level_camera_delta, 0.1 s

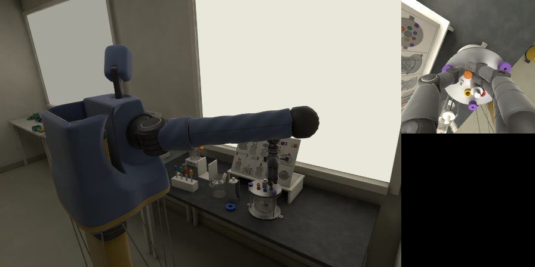R 361 762 1305, 0 100 0, -24 0 -97, 7, tips 0 -19 177, 15 3 175, -15 19 178. Base. Camera 954, -2 33 95, 100 6 0

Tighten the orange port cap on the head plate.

R500498500500483500505t500497499i500504500m500504500 B500500500
